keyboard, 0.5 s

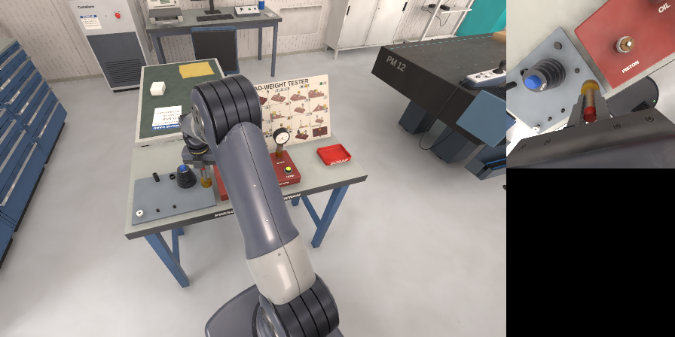R -177 626 556, 0 100 1, 100 0 -3, 17. Camera 1552, 0 73 68, 100 0 0

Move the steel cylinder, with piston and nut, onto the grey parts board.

> a20 f59 s14 e5 x17
